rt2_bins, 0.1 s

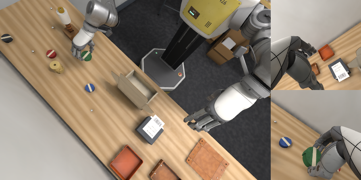R 712 -301 174, 6 0 -100, 100 -6 6, 48, tips 14 20 134, 25 85 135, 6 83 135, -11 78 131. L 626 250 418, 0 0 -100, -100 0 0, 104, tips 9 10 133, 25 -112 135, 7 -113 135, -11 -113 131. Base. Camera 861 94 825, -29 -10 -95, -69 71 14

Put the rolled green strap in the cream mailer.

0 118 143 135 128 128 130 172 128 128 128 128 128 128 128 128 128 128 128 128 128 128 128 128 128 128 0 128 128 128 128 128 128 128 128 128 128 128 128 128 128 128
